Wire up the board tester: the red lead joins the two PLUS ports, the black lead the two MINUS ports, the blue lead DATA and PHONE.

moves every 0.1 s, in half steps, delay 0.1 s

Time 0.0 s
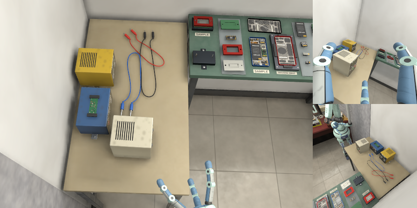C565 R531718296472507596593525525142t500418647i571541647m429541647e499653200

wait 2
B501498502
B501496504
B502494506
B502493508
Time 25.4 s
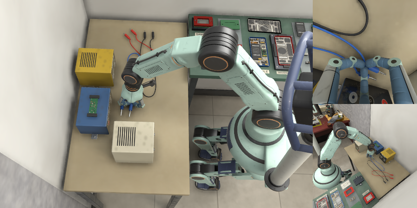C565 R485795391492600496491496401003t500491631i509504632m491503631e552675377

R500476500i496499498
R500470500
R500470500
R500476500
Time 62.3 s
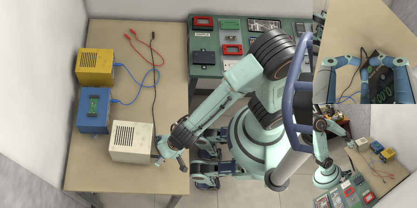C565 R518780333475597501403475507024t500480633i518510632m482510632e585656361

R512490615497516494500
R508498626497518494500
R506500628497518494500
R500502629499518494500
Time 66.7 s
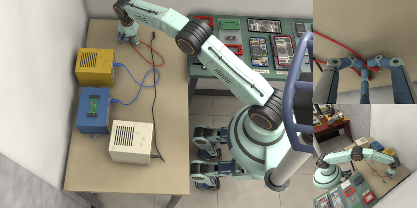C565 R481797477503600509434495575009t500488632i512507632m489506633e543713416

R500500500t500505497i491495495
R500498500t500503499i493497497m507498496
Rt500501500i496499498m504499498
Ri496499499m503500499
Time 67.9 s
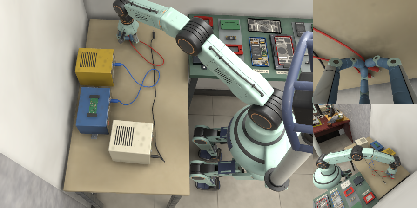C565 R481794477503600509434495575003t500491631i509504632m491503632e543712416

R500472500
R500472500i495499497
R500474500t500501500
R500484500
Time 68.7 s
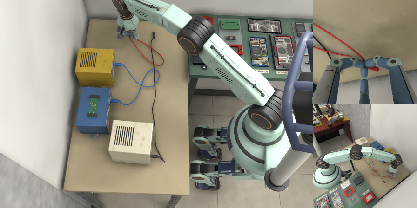C565 R482787476503600508434496575003t500491631i509504632m492503632e544709415

R519454451500496500500
R529452431500492500500
R538466414498488500500t500502500i494498497m505499497
R547486402496486501500t500502499i493498496m506498496
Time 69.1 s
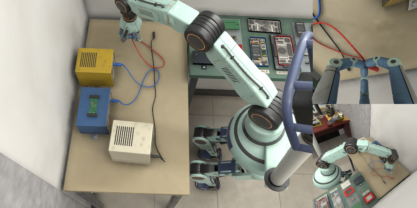C565 R486777464502600509431495572002t500491631i509504632m492503632e548694407

R550496398498482500500t500503498i492497495m507498495
R550498398498482500500t500502499i494498497m506498497
R550500398496482501500
R552500396496480501500
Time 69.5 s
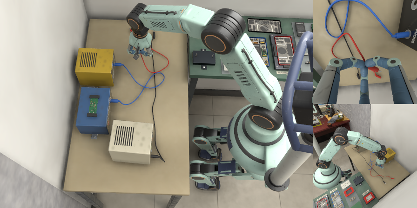C565 R497777442500600508422495563002t500492631i509504633m492503632e558676393

R550500398496482501500
R552500396496482501500
R548500396498482498500
R545500393498480498500
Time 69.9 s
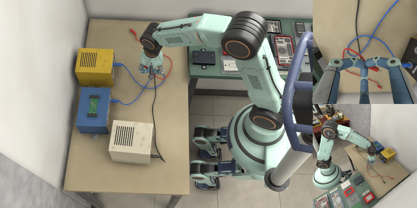C565 R507777419497600507414494551002t500492632i509504633m492503633e568665381

R537498392496480501500
R533498390496482503500
R527500389496482503500
R524500387496482501500
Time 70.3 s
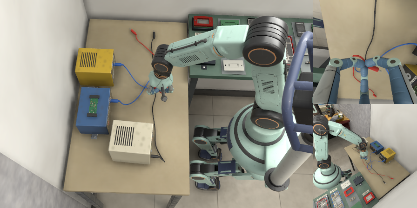C565 R515777395495600505408494538002t500492632i509504633m492503633e579658371

R525500389498482500500
R526500387498480500500
R526500387496480501500
R525500389496482503500
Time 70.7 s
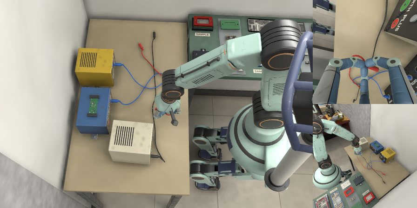C565 R520777370494600504403493525002t500492632i509504633m492503633e587655366

R521506396496484503500
R517514405496484501500
R506532432496488501500
R496546458498494500500
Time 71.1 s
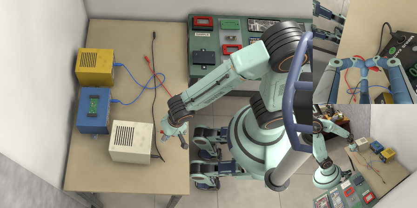C565 R525779349492600502401492512002t500492632i509504633m492503633e589655364

R493544481
R493536493498498500500
R496520501
hold
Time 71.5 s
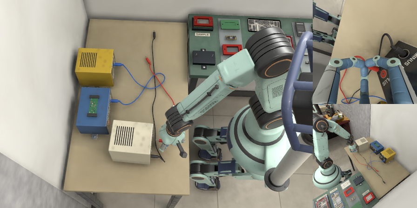C565 R523788345492600501401492510002t500492632i509504633m492503633e580657362

R500500500
hold
R498500500
R495498507500502498500
R490496512499502496500
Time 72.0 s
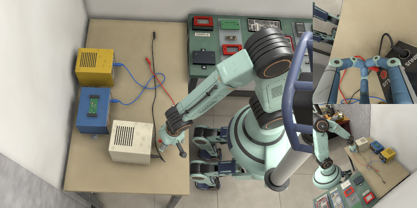C565 R523788345492600501401492511002t500492632i509504633m492503633e580658362

R489498510
R490500503
R492500501
R492500501
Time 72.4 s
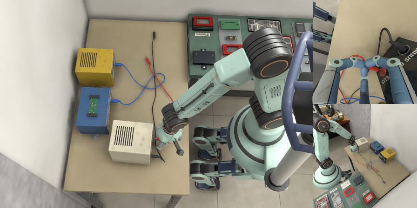C565 R521787347493600501401493511002t500492632i509504633m492503633e578658362

R492500501
R492500501
R492500501
R492500501
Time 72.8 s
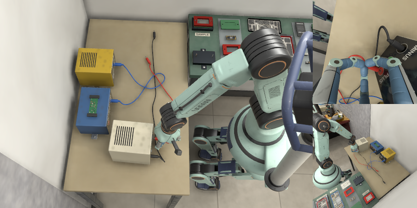C565 R519787347493600501401493511002t500491632i509504633m492503633e577659362

hold
Ri493498496
R498500500
hold
R498500500500502502500
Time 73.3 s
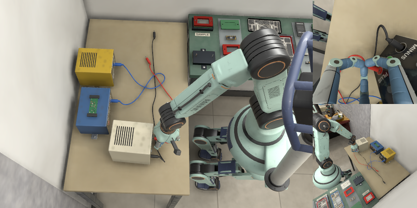C565 R519787347493600501401493511002t500491632i509503633m492503633e577659362

R498500500501502510500
R500498502503500518500
R500498502503500522500
R496498501501500522500
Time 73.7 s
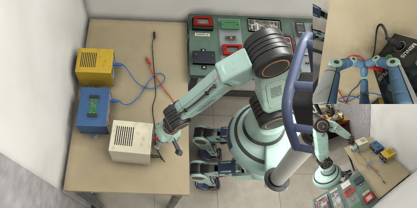C565 R518787348484599502402484512002t500491632i509503633m492503633e579658362

R467498507500498514500
R441500514501494504500
R465500513500494500500
R499500506498492502500t500507497
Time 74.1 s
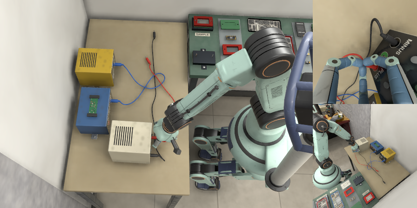C565 R513787350477597503403477509005t500487633i510498632m491499632e579658362

R510502501i492502495m508501495
Rt500506497i491500495
Rt500504498i493500496m506499496
Ri493499496
hold
R504500501
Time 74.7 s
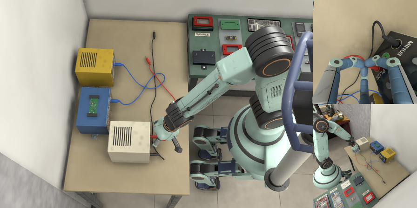C565 R514787350476597501403476506002t500491632i509503633m492503633e580658362

R506500501
hold
R504498499
hold
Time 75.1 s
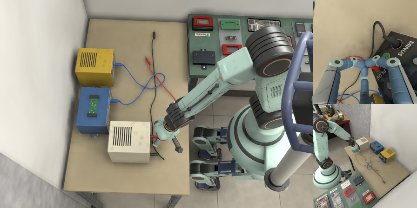C565 R515787350476597501403476506002t500492632i509503633m492504633e580657362

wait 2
R500500500
R496500501t500498499i497500497m502500497
Rt500492500i504504499m495504499
Rt500489501i507507500m491506500
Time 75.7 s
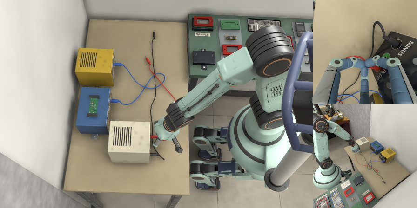C565 R515787350477597501403477506002t500492632i509503633m492503633e580658362

Rt500490501i508507500m491507500
hold
Rt500498500m498502500
R502494500i501501500
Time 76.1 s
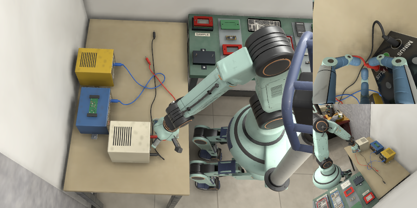C565 R514787350476597501403476506023t500480633i517509632m483510632e580658362

R508476501
R516460512500504500500
R521452535498512498500
R523458563497520496500
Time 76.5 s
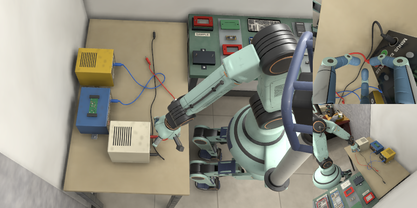C565 R516782351476597502403476507024t500480633i518510632m483510632e586656364

R521474592495528495500
R515492607495534495500
R507500618495538493500
R497502620495538493500
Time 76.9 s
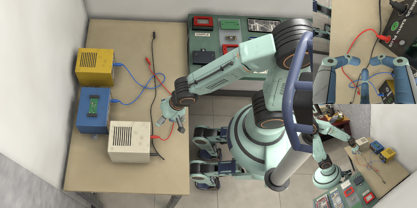C565 R521776369479598502406480527024t500480633i518510632m483510632e595653365

R487504623497538492500
R479504622499538490500
R475504621499540490500
R473504621497540490500
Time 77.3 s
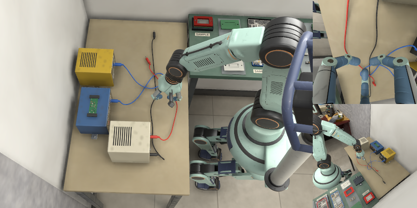C565 R519777395486599502416487553024t500480633i518510632m483510632e587656369

R472504617497538490500
R474506613499536490500
R475504607499534490500
R479504592499530492500
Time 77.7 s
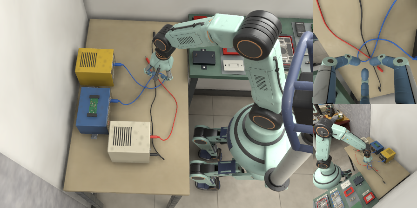C565 R514777420494600501434495575024t500480633i518510632m483510632e574662379

R483504577499526494500
R485502565499522496500
R487502550499516496500
R493502533500510498500
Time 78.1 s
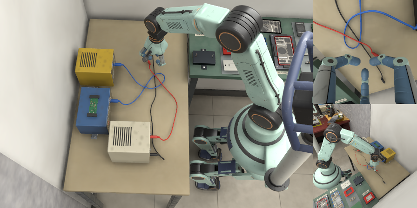C565 R510778438499600500451500587024t500480633i518510632m483510632e566669390

R496500517
hold
hold
R493516497504500497500
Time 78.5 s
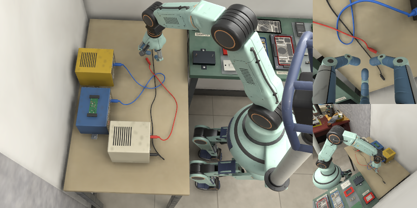C565 R509778442500600500455500589024t500480633i518510632m483510632e564671392

R489534495508500497500
R485550496509498495500
R483556494509498495500
R487556496508500497500
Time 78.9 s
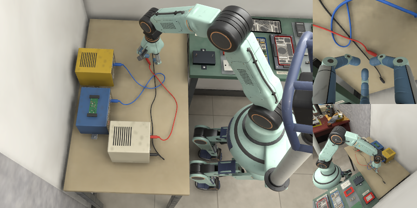C565 R508784442503600504454498589024t500480633i518510632m483510632e561674393

R493550497504500497500
R498538500
R498526500t500505500i495497500m504497500
R500518500i491495500
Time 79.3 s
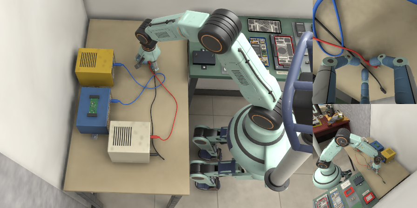C565 R506795442505600507454496589024t500480633i518510632m483510632e555679395

R500510500t500505500i496498500m504497500
Rt500504500i496497500m504498500
Rt500504500i500499500m505497500
Rt500504500m503499500
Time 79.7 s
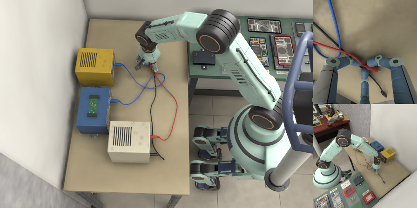C565 R506797442505600507454496589014t500485633i512507633m486508633e555680395

Rt500501499i497499499m504498498
Rt500504497i493496496m508496495
Ri492496496
R500500498t500505497i492496495m509495495
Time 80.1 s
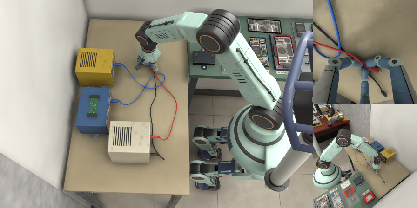C565 R506797442505600508454496589008t500488632i510505632m488507632e555680396

Rt500505497i492496494m508496495
Rt500504498i493496495m507497496
Rt500501500i496498498m504499498
Rm503500499
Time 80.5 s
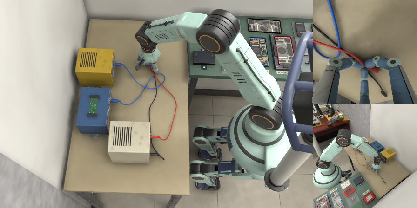C565 R506797441505600507454496589003t500491631i508504631m491504631e555680395

hold
hold
R500494500m504499498
R500488500
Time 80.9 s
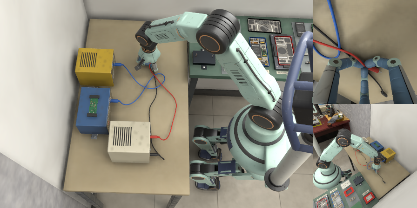C565 R506797441505600507454496589004t500490631i508504632m490504631e555680395

R500482500i496498498
R500478500
R500474500
R500472500
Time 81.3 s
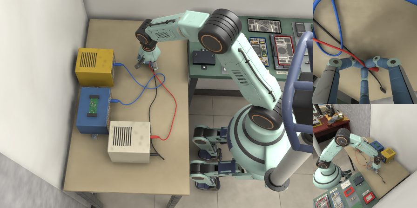C565 R506794441505600507454496589004t500490631i508504632m490504632e556678394

R500472500
R500476500
R500484502
hold
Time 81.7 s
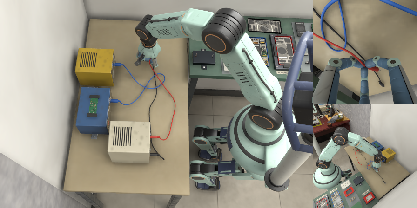C565 R506788441505600507454496589004t500490631i508504632m490504632e558676393

R500500500
hold
R500498498
R496484486
R492466473500498500500
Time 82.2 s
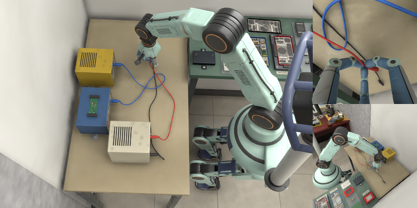C565 R506787441505600507454496589004t500490631i508504632m490504632e558675393

R485454452494492503500
R481454436488486504500
R480470430480478505500t500502499i495498497
R480490428473472508500m505498497
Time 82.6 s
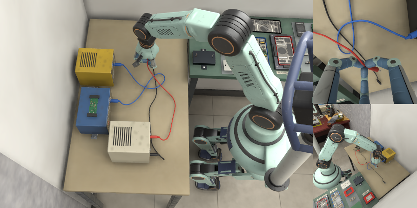C565 R503778432503600504449498586004t500490631i508504632m490504632e562671387

R477500421467464511500t500503498i493497496m506498496
R473502409461458512500t500504498i493496495m507497496
R470504401460456514500t500505497i492496494m508497495
R469504395458456518500t500503499i494497497m506498497
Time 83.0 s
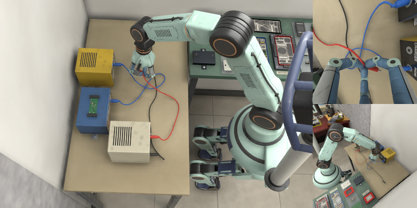C565 R497777413498598481428511569003t500491631i508504632m490504632e561671386

R469502395459460526500t500501500i495498498m505499498
R471502395460462534500
R472504401463466538500t500502499
R473506407465470535500
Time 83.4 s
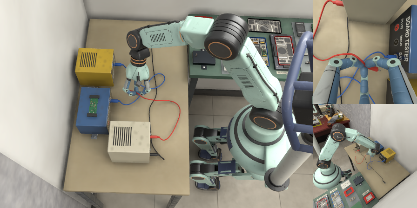C565 R490777390490587452409511539003t500491632i508504633m490504632e558673385

R476508419470474531500
R480512428473478526500
R484524442480486519500
R487536451488492512500
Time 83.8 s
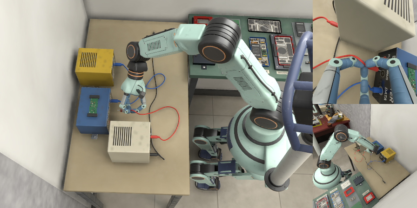C565 R484778371483571432402495519003t500491632i508504633m490504632e553676385

R491538467495496507500
R495530480498498502500
R497516492
hold
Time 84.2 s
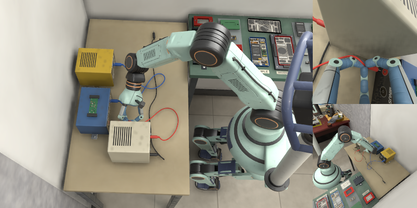C565 R482785363482567428402490515003t500491632i508504633m490504632e548681384

hold
R500500500
hold
R490504499498500502500
R482506501499500504500
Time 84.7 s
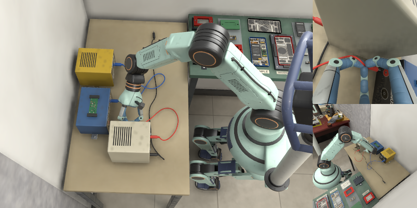C565 R481786363482567428402490515003t500491632i508504633m490504632e548682384

R480506501501500504500
R482506501501500504500
R488504500
R492500499
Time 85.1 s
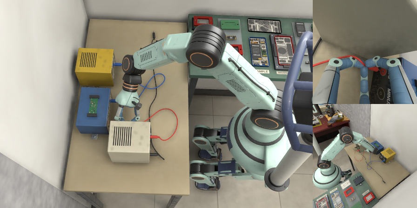C565 R477787363480566427402487515003t500491632i508504633m490504632e546684385

R492498499
R492500501
R492500501
R492500501
